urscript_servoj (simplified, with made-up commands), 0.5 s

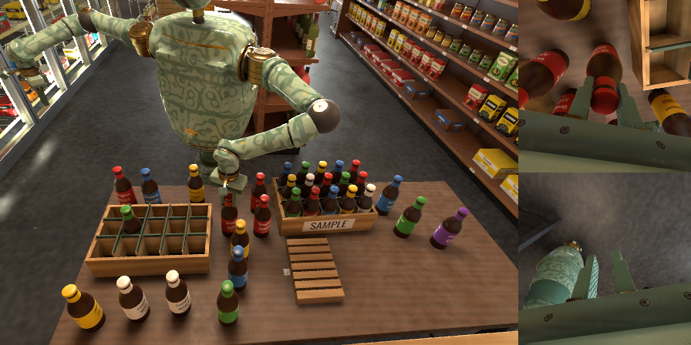R joints 74 101 -88 84 122 -89 29, 264 -665 261, -1 1 -100, -35 -94 0, 20. L joints 91 61 -121 125 91 -76 95, 331 274 172, -1 0 -100, 9 -100 0, 29. Torso joints 435. Base. Camera 906 602 898, -70 -27 -66, -42 91 6
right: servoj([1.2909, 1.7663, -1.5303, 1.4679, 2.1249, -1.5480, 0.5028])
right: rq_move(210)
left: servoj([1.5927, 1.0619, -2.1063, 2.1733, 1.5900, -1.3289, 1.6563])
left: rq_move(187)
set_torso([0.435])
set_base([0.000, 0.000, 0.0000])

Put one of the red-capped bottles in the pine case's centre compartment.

right: servoj([1.2909, 1.7661, -1.5310, 1.4667, 2.1253, -1.5473, 0.5011])
left: servoj([1.7524, 1.1199, -2.0695, 2.2764, 1.7812, -1.4830, 1.6522])
left: rq_move(255)
set_base([0.000, 0.000, -0.0003])
